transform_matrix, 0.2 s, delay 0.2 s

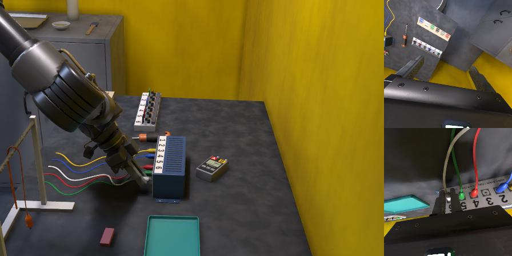R 468 -260 843, 54 -15 -83, 26 96 0, 12. L 444 390 1301, 0 0 -100, 0 100 0, 110. Camera 310 -1277 1533, 24 85 -46, 97 -25 4
right matrix: -0.798 0.265 0.541 0.468 0.217 0.964 -0.151 -0.260 -0.562 -0.003 -0.827 0.843; gripper: 0.012
left matrix: -1.000 -0.001 0.000 0.444 -0.001 1.000 0.000 0.390 0.000 0.000 -1.000 1.301; gripper: 0.110

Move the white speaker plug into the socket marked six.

right matrix: -0.798 0.264 0.541 0.477 0.216 0.965 -0.151 -0.262 -0.562 -0.003 -0.827 0.843; gripper: 0.000
